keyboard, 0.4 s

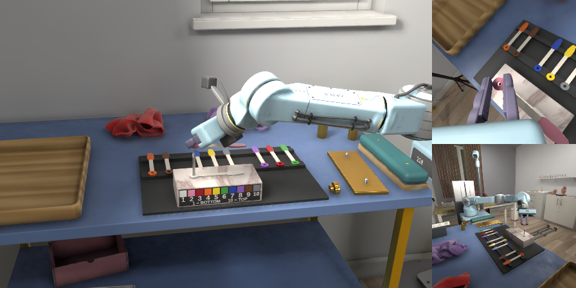R -34 406 936, -68 61 41, 52 2 85, 19. Camera 547, 0 41 91, 100 -1 0

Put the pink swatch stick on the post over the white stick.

> f10 s1 x6
